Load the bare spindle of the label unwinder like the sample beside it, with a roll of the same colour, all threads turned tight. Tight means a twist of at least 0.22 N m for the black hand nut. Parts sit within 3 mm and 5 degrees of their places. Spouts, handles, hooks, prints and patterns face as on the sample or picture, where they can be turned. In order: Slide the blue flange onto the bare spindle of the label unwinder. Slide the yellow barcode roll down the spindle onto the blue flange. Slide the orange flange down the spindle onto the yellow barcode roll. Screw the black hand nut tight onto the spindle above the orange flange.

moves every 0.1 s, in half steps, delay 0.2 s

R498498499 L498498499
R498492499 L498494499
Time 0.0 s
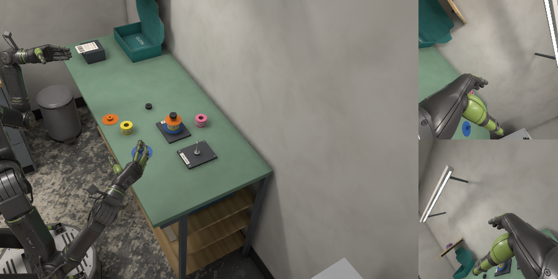C546 R445740461475496597589460521096t515488623i521606624m504606625r487607622l472604602e390810388 L356730579578487439438498421096t515512623i521394624m504394625r487393622l472396602e304808562

R500480500e500482500 L498480499e500482500
R500464500e499464502 L500462500e500464500
R500450500e500454500 L500450500e500452503
R498446499e505452496 L500448500e499452507
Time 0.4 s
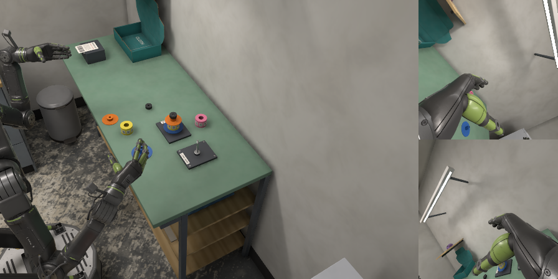C546 R445737461475496597589460521096t515488623i521606624m504606625r487607622l472604602e390809388 L356727579578487439438498421096t515512623i521394624m504394625r487393622l472396602e304807562

R497450500e504456498 L498452499e499454504
R498458499e500460500 L498456499e500458500
R498466499e493464502 L498466499e501464493
R498482499e489476504 L498482499e500478487
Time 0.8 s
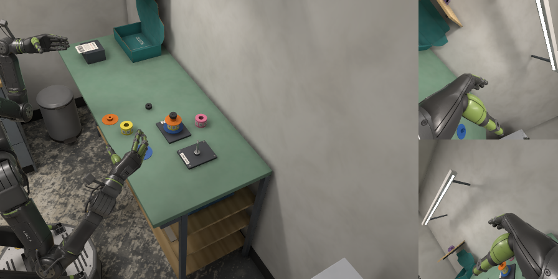C546 R445727461475496597589460521096t515488623i521606624m504606625r487607622l472604602e391799388 L356717579578487439438498421096t515512623i521394624m504394625r487393622l472396602e304796563

hold
R498498499
hold
hold
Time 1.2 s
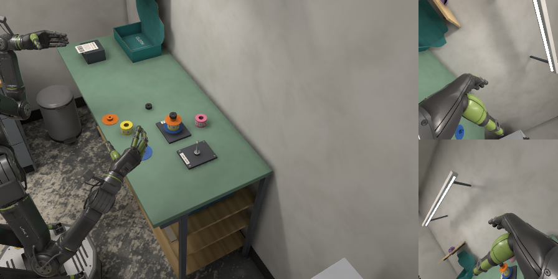C546 R445724461475496597589460521096t515488623i521606624m504606625r487607622l472604602e390793388 L356714579578487439438498421096t515512623i521394624m504394625r487393622l472396602e304791562

L497496500
Lm500503500
Li498500500m500520498r500513502l500503502
Li496500500m500547483r501546492l502524507
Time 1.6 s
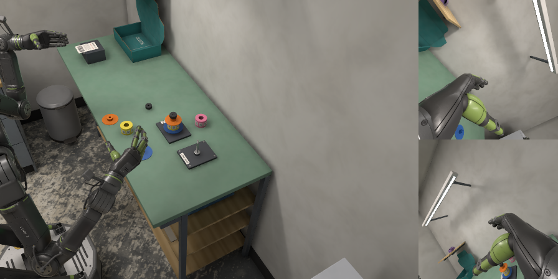C546 R445723461475496597589460521096t515488623i521606624m504606625r487607622l472604602e390793388 L356713579578487439438498421096t515512623i521394624m504394625r487393622l472396602e304791562

Li495500500m502555459r502561468l506556494
Lm502538455r502548450l507560465
Li498500500m502514468r502520459l504536454
Ll501508468
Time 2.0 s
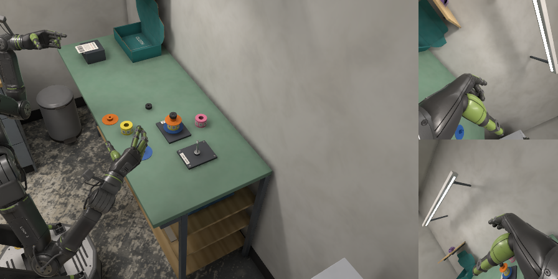C546 R445723461475496597589460521096t515488623i521606624m504606625r487607622l472604602e390793388 L356713579578487439438498421075t515512623i517395624m505450596r488450601l476440604e304791562

Ll500499486
Lt500498501i500502501r500500494l501499494
L506506495t500488501i500511501
L516516489i500512501
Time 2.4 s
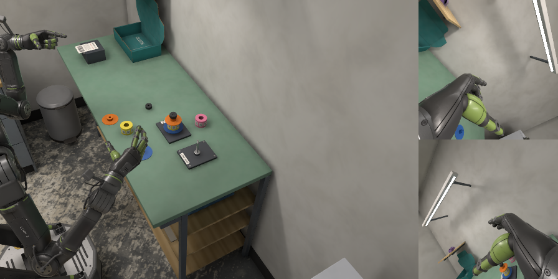C546 R445723461475496597589460521096t515488623i521606624m504606625r487607622l472604602e390793388 L356713579578487439438498421072t515512623i515395624m506456575r490460571l478461562e304791562

L532532482502500504500t500487501i500513500
L545546474507500508500i500512500
L555556472510498513500t500494499i500511500
L562560470514498518500t500491499i500506500
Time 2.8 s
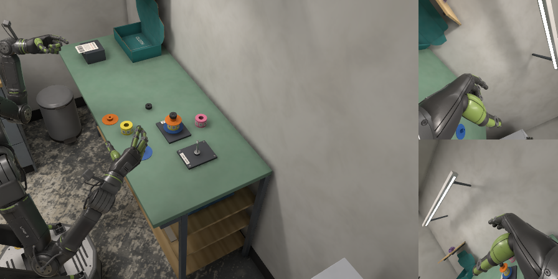C546 R445723461475496597589460521096t515488623i521606624m504606625r487607622l472604602e390793388 L361719577578490439438498421049t515498625i515410625m506456575r490460566l479461559e305794558

L564564466516498522500t500499500e505516468
L564566466516498522500t500488500i500514499m500500498r500499498l500500499e506514469
L564564466516498522500t500496500i500501500m500501500r500499500l500500501e504512475
L564564466516498522500t500498499l500500501e504510478
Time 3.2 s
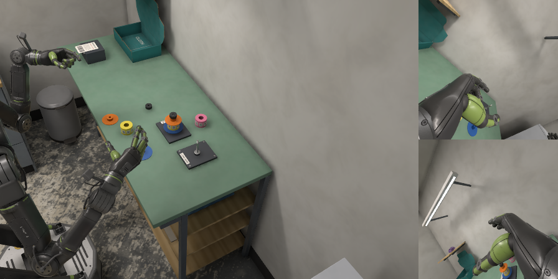C546 R445723461475496597589460521096t515488623i521606624m504606625r487607622l472604602e390793388 L375733570579507440439498420039t515492625i516419625m506456574r490460566l479461559e306799550

L566564468516498522500t500501499m500500501r500500501e508508481
L566566468516498522500e512508481
L565566465516498522500
L564564466517498521500e502500501
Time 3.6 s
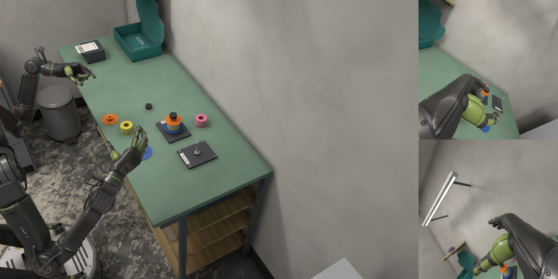C546 R445723461475496597589460521096t515488623i521606624m504606625r487607622l472604602e390793388 L390749563577527442441498420034t515487624i515420625m506457574r490459566l479461560e307801545

L564562466518498522500e503494510
L563564468516498522500e518496499
L566564468516498522500e528496497
L567564466516498522500e527490511
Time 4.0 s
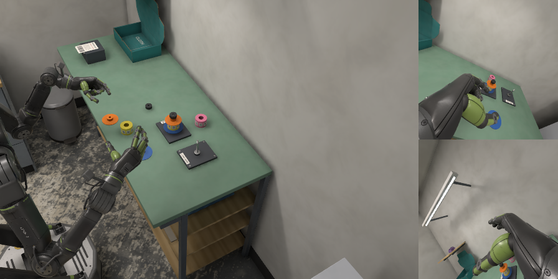C546 R445723461475496597589460521096t515488623i521606624m504606625r487607622l472604602e390793388 L405764555572546448442498419034t515487624i515419625m506456574r490460566l479461560e309801544

L567564466516498522500e529486515
L564564466517498521500e535484517
L564562466517498521500e541478522
L563564468517496521500e548474520
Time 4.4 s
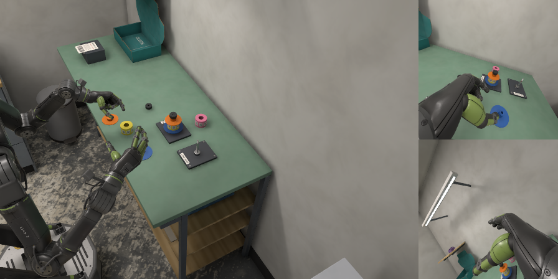C546 R445723461475496597589460521096t515488623i521606624m504606625r487607622l472604602e390793388 L420779548563563455443498418034t515487624i515419625m506456574r490460566l479461560e315799545

L563566468515498519500e551466522
L563568468512498520500e556460523
L554564473511498516500e551464517
L546562477508498509500e538482497
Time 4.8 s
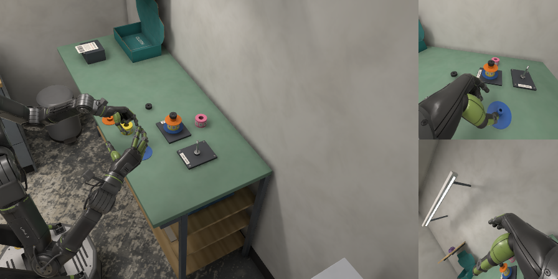C546 R445723461475496597589460521096t515488623i521606624m504606625r487607622l472604602e390793388 L434795541553577464444500417034t515487624i515419625m506456574r490460566l479461560e325793550

L527550485e519498485
L512534491
L501520498
L497510500
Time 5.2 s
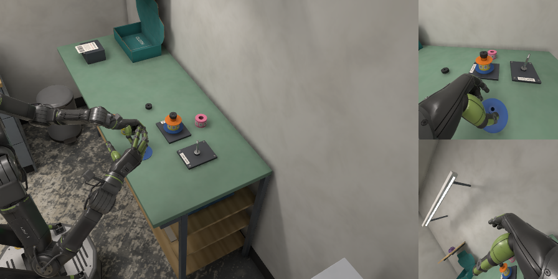C546 R446723461475496597589460521096t515488623i521606624m504606625r487607622l472604602e390793388 L443808536548582469445500416034t515487624i515419625m506456574r490460566l479461560e333789550

hold
hold
hold
hold
L497496500
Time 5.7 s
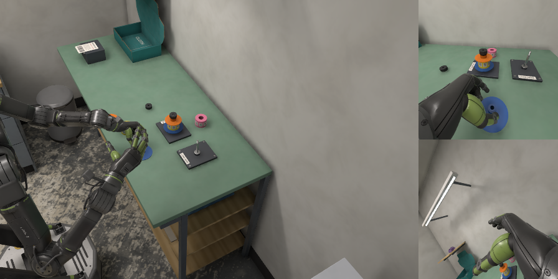C546 R445724461475496597589460521096t515488623i521606624m504606625r487607622l472604602e390793388 L443810536548582469445500416034t515487624i515419625m506456574r490460566l479461560e333790549

L496494499
L494494501
hold
hold
L497500500t500499500i500501500
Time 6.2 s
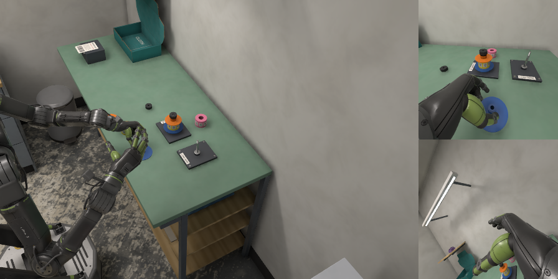C546 R445723461475496597589460521096t515488623i521606624m504606625r487607622l472604602e390793388 L443810536548582469445500416034t515487624i515419625m506456574r490460566l479461560e333790549

L497508498t500495500i500505500
L496518495
L496526492t500496500i500505500
L496532495t500496500i500505500
L497530498
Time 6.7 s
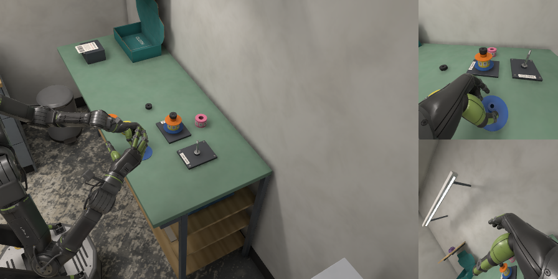C546 R445723461475496597589460521096t515488623i521606624m504606625r487607622l472604602e390793388 L443812536548582469445500416028t515483624i516423625m506456574r490460566l479461560e332790548

L497522500t500497500i500504500
L497510500t499497500i499504500
Li499504500
Lt500497500i500505500
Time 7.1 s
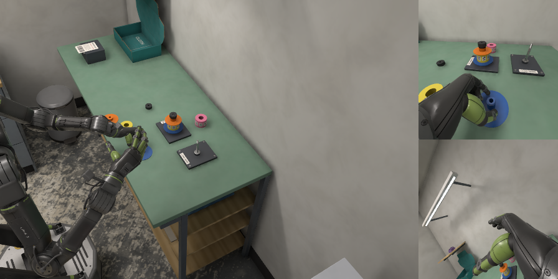C546 R445723461475496597589460521096t515488623i521606624m504606625r487607622l472604602e390793388 L443818535548582469445500416022t515480624i516428625m506456574r490460566l479461560e331792546

Lt500497500i500505500
L497498500t500497500i500505500
Lt500497500i500505500
Lt500497500i500505500
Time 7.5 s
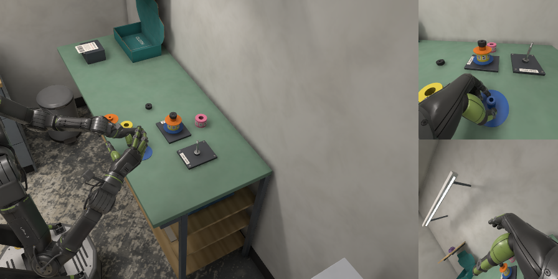C546 R445723461475496597589460521096t515488623i521606624m504606625r487607622l472604602e390793388 L442819535548582469445500416016t515476624i515433625m506457574r490460566l479461560e331792546

Lt500497500i501505500
Lt500499501i500501500
Lt500495499i501506498m500500499r500500499l500500499
Lt501489497i502511496m500500497r500500497l500500497
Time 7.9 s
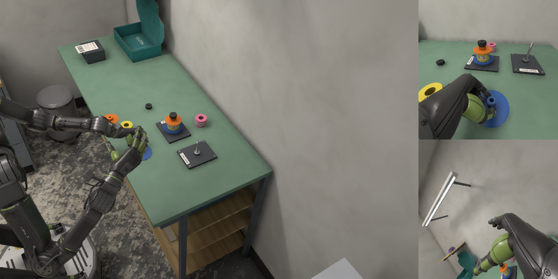C546 R445723461475496597589460521096t515488623i521606624m504606625r487607622l472604602e390793388 L442819535548582469445500416011t515474624i515438626m506456574r490460566l479461560e331792546

Lt501485496i502515495
Li502514495m500500497r500500497l501500497
Lt501484496i502515495m500500497r500500497l501499498
Lm500500497r500500497l501499498
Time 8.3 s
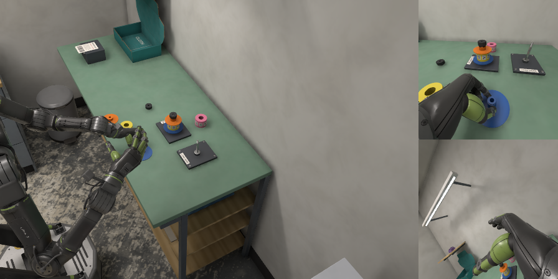C546 R445723461475496597589460521096t515488623i521606624m504606625r487607622l472604602e390793388 L442819535548582469445500416009t515473624i516440625m506456572r490460564l478461557e331792546

L497494500i503516495m500500497r500500497l500500498
L497484500
L497472500t502484495m500500497r500499497l500500498
L497458500
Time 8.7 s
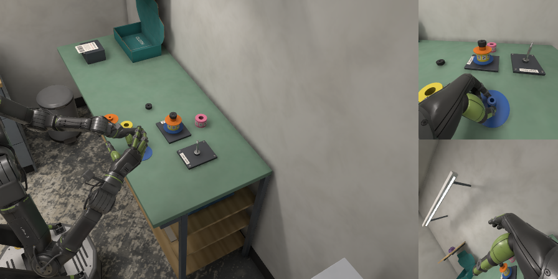C546 R445723461475496597589460521096t515488623i521606624m504606625r487607622l472604602e390793388 L442819535548582469445500416009t515472624i516440625m506456569r490460561l479460555e331792546

L497450500m500500497r500499498l500499498e513484515
L499454502e515484514
L499466502i502516494m500499497r500499498
L498482499
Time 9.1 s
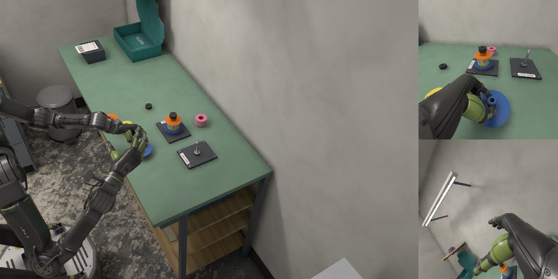C546 R445723461475496597589460521096t515488623i521606624m504606625r487607622l472604602e390793388 L442811535548582469445500416009t515472624i517440626m507456566r490459558l479460553e332791548

hold
hold
hold
hold
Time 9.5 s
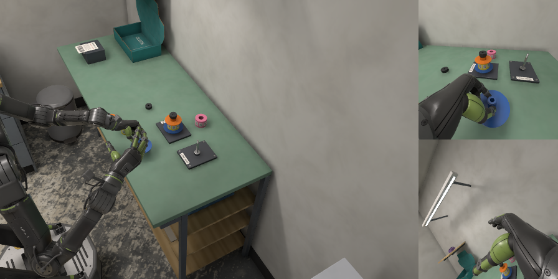C546 R445723461475496597589460521096t515488623i521606624m504606625r487607622l472604602e390793388 L442807535548582469445500416009t515472624i516440626m507455563r490458556l478459552e334789549

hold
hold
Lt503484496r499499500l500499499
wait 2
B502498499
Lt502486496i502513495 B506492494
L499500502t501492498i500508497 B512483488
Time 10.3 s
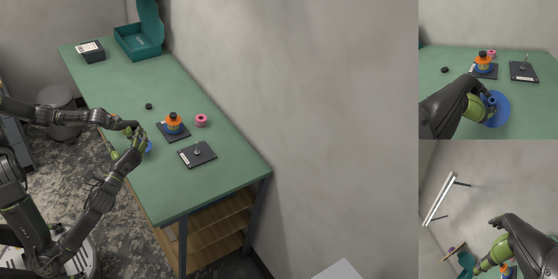C546 R445723461475496597589460521096t515488623i521606624m504606625r487607622l472604602e390793388 L442807535548582469445500416009t516472624i516440626m507455563r490457556l478458551e334789549

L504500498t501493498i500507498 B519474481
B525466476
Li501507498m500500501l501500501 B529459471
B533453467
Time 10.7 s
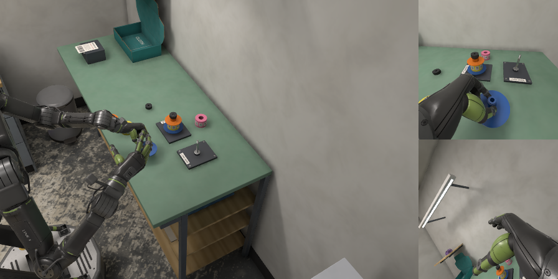C546 R451723455478496598589459518096t515488623i521606624m504606625r487607622l472604602e395793383 L451807529548582467443500418010t516473624i516440626m507455563r490457556l478458551e344789546

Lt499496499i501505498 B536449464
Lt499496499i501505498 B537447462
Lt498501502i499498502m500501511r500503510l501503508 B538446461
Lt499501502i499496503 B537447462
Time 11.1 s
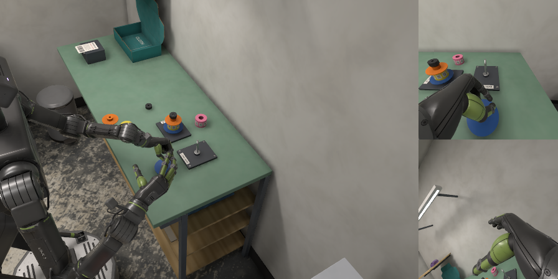C546 R474724432488496599591460509096t515488623i521606624m504606625r487607622l472604602e410793367 L481807506544582463435500424000t517465622i517447623m507455563r490457556l478458551e375789534

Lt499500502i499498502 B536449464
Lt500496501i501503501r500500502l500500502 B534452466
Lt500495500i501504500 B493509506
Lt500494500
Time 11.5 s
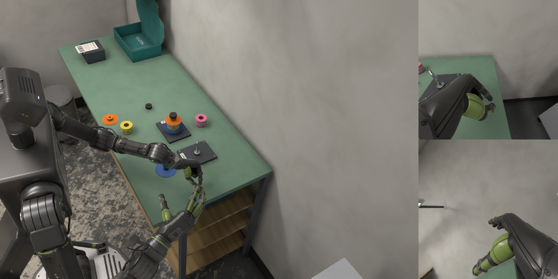C546 R496724403500496600592460499096t515488623i521606624m504606625r487607622l472604602e424793346 L512807476539582458426500432000t515465624i516445625m507456574r490460566l479461559e409789516

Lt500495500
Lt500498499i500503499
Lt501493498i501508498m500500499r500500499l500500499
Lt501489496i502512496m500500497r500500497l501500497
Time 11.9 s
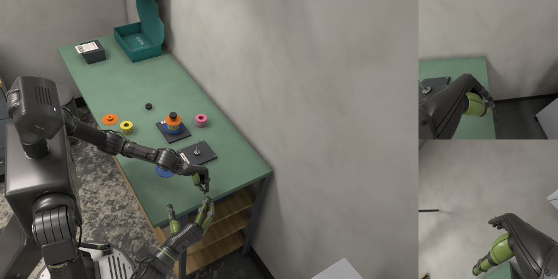C546 R496724405500496600591460498096t515488623i521606624m504606625r487607622l472604602e422793347 L512807477539582458426500433000t515460625i517448626m507456574r490460566l479461560e406790521

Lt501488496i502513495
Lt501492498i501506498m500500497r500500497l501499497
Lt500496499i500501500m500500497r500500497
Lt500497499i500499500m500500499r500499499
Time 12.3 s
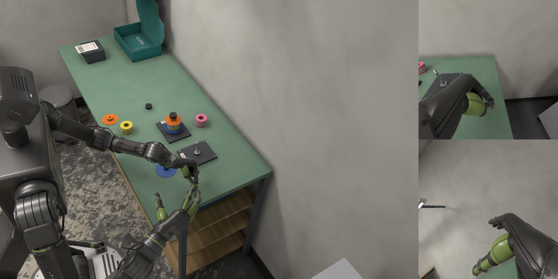C546 R493724405498495600592460499096t515488623i521606624m504606625r487607622l472604602e422793349 L507807478540582459427501431000t515460625i518451625m507456572r490460564l479461557e405789517

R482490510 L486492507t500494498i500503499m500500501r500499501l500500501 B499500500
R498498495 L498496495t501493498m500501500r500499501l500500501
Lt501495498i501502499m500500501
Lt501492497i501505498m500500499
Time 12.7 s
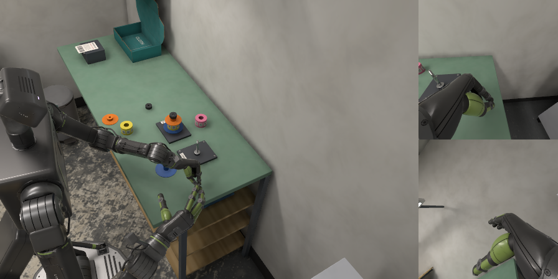C546 R493723407498497600591459500096t515488623i521606624m504606625r487607622l472604602e423793348 L508807479540582458427500431000t514461625i517450625m507456570r490459562l479460556e405790518

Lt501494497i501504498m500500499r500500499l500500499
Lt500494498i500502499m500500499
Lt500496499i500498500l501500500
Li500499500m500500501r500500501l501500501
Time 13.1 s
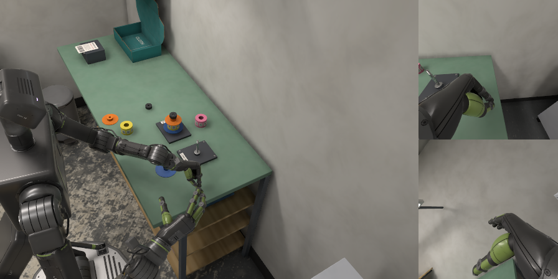C546 R494724405499496600592460500096t515488623i521606624m504606625r487607622l472604602e423793348 L509807477540582458427500431000t514461624i518451625m507456570r490459562l479460556e406789517

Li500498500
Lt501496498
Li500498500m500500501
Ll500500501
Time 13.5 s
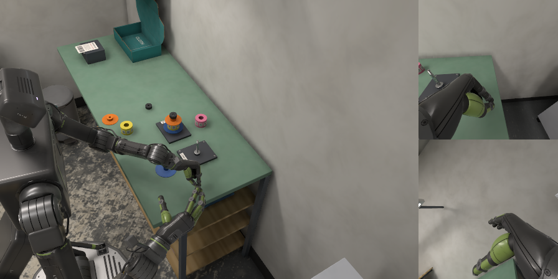C546 R494723405498496600591460500096t515488623i521606624m504606625r487607622l472604602e423793348 L508807478540582458427500431000t514462625i518451625m507456570r490459563l479460557e406789517

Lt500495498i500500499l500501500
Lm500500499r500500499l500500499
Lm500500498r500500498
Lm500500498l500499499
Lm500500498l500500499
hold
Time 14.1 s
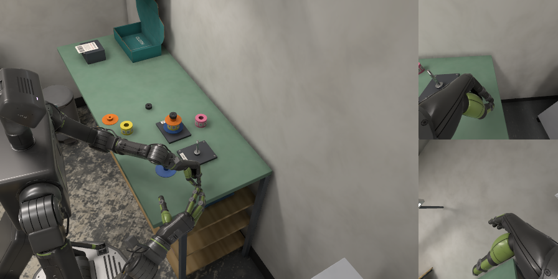C546 R494724405498496600592460500096t515488623i521606624m504606625r487607622l472604602e423793348 L508807478540582458427500431000t514462624i518451625m507456569r490459561l478460556e406789517

L497498503t501496499i501498500
L485496513500502500500t500504500i499491502m500500501r500500501l501500501
L471494526500504500500t500518501i498476503m500500504r500500502l501501502
L453492547500508500500t500527500i498467501m500500506r500500505l501501503
L437490562500514500500i498471500r500501503
L428488571500518500500i499483497r500500502l500500502e431488585
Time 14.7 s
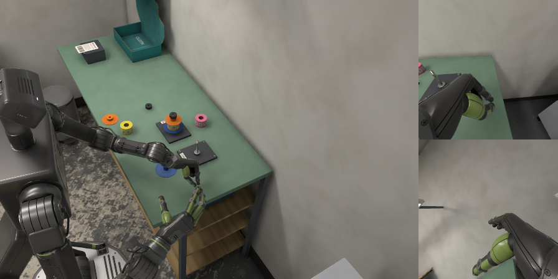C546 R494724405498496600592460500096t515488623i521606624m504606625r487607622l472604602e423793348 L506807480539582458426500432002t514467624i517445627m507456570r490459562l479460556e403790520

L424488575500520500500t500503500i499495498r500500501
L421488578502522501500i500501499
L422492576502522501500t501499500
L427498570500518500500i500501500
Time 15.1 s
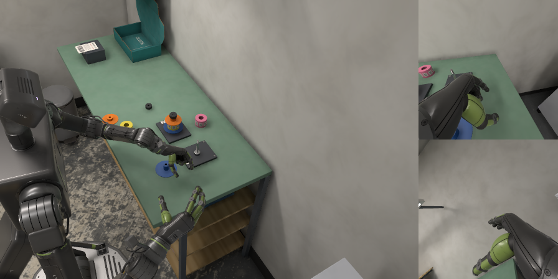C546 R494724405498496600592460500096t515488623i521606624m504606625r487607622l472604602e423793348 L491805495534582454419501442038t514489624i515416626m507456574r490460566l479461559e388788537

L437506562500516500500
L459516538t500499500
L480520520i500501500
L493516506
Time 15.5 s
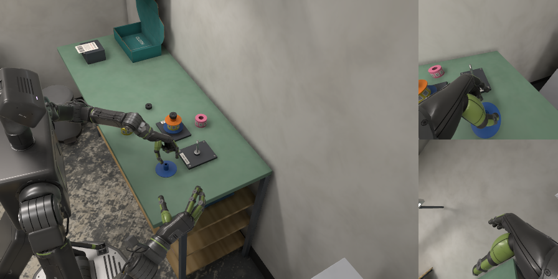C546 R494723405498496600591460500096t515488623i521606624m504606625r487607622l472604602e423793348 L475805510526583450411501454036t515488624i515418626m507456574r490460566l479461559e370780552

L497506501
L498502499
hold
hold
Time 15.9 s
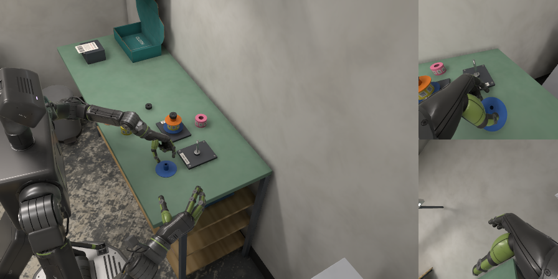C546 R494724405499496600592460500096t515488623i521606624m504606625r487607622l472604602e423793348 L472808512526583450411501455035t515488624i515419626m507456574r490460566l479461559e366779553

hold
L498510499t500495501i499505500
L496524498
L495536498i500505500e495506496
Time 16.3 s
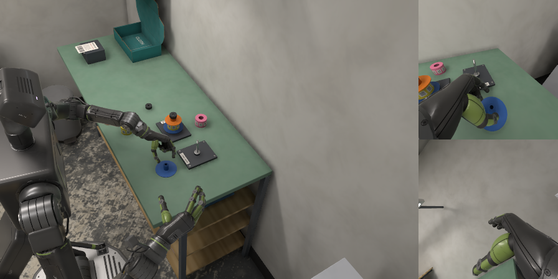C546 R494724405498496600592460500096t515488623i521606624m504606625r487607622l472604602e423793348 L472809512526583450411501455034t515487624i515419626m507456574r490460566l479461559e366779553

L496538498t500496500i500506500
L497534501499500502500t500496500i500506500
L498526499t500495500i500506500
L498514499t500495500i500507500
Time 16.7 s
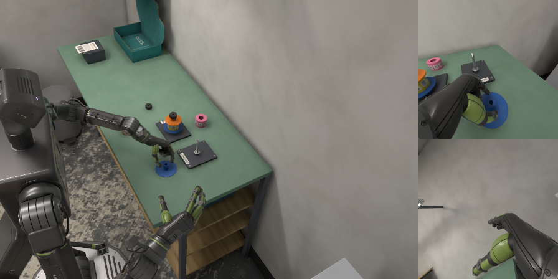C546 R494724405498496600592460500096t515488623i521606624m504606625r487607622l472604602e423793348 L472817512526583450411500455025t515482625i515427626m507456574r490460566l479461559e365781551

Lt500495500i500507500
Lt500494500i500507500
Lt500494500i501507500
Lt500494500i501507500
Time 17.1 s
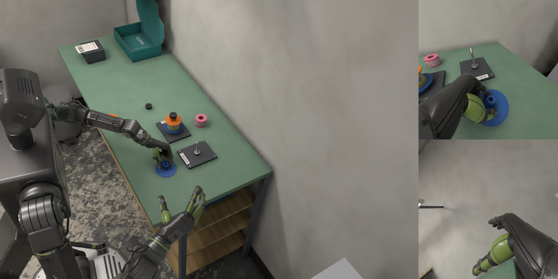C546 R494724405498496600592460500096t515488623i521606624m504606625r487607622l472604602e423793348 L472820512525583450411499455015t515476625i515435626m507456574r490460566l479461559e365782551

Lt500497499i501503499
Lt500493498i501508498m500500499r500500499
Lt501486496i502514495m500500497r500500497l500500498
L497494501t502481494i503518493l501500497
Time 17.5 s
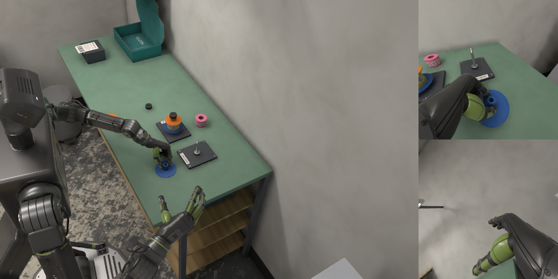C546 R494724405498496600592460500096t515488623i521606624m504606625r487607622l472604602e423793348 L472820512525583450411499455010t515472625i516439626m507456574r490460566l479461559e365782551

L497482501m500500497r500500497
L500464500t502481494i503518493m500500497r500500497l501499497
L507440503m500500497r500500497
L515424511500496500500m500500497r500500497l500500498
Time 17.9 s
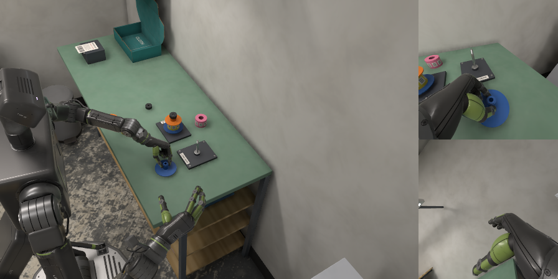C546 R494724405498496600592460500096t515488623i521606624m504606625r487607622l472604602e423793348 L472817512525583450411499455008t515471624i516440626m507456571r490460563l479461556e365781551

L526420520500482500500m500500497r500500497l500500498
L538424528500470500500
L547432532500464500500m500500497r499499498l500499498
L552440535500464500500
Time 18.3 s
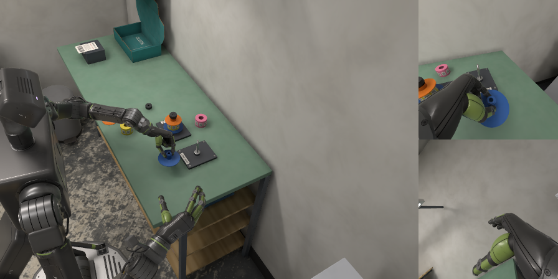C546 R494724406498496600592460500096t515488623i521606624m504606625r487607622l472604602e423793348 L477802515529583452415499447008t515471624i516440626m507456567r491460559l479460553e370778553

L556448536500464500500m500500497r500499498
L559452540500464500500
L562458541500464500500m500499498r500499499l500499499
L562468541501464498500
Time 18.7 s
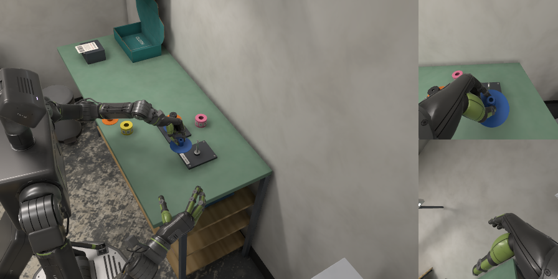C546 R494724405499496600592460500096t515488623i521606624m504606625r487607622l472604602e423793348 L490790524541583462432499426008t515471624i516440626m507456564r490459557l479459552e384779549

L553494537501468498500e555488476
L543518531502476501500r499498499
L523528517502486501500
L504526506
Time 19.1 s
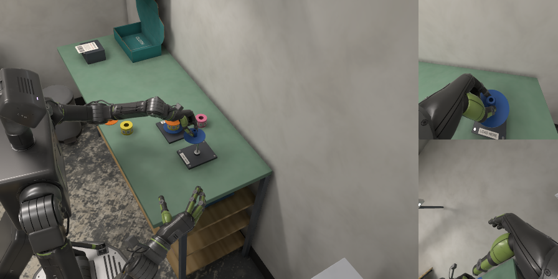C546 R494724405499496600592460500096t515488623i521606624m504606625r487607622l472604602e423793348 L503786533549583473453499412008t515471624i516440626m507455562r490458556l478458551e398776544

L497516501
L497508501
hold
hold
